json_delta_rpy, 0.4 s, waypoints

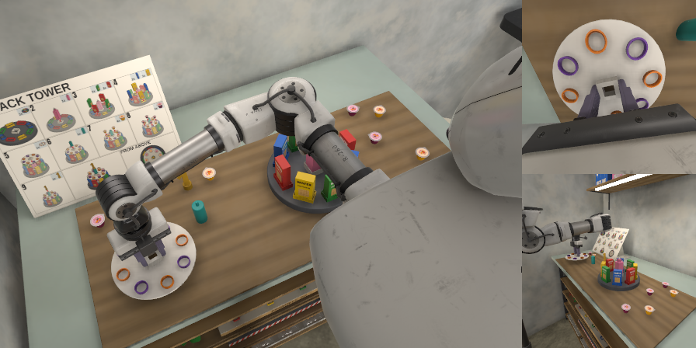R 575 384 63, 0 0 -100, 16 -99 0, 33. Base. Camera 82 297 862, 58 -22 -78, -42 -91 -6

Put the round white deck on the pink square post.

{"arm": {"position": {"x": 11.9, "y": -78.8, "z": 55.1}, "rotation": {"roll": 0.0, "pitch": 0.0, "yaw": -1.6}, "grip": 0.21}}
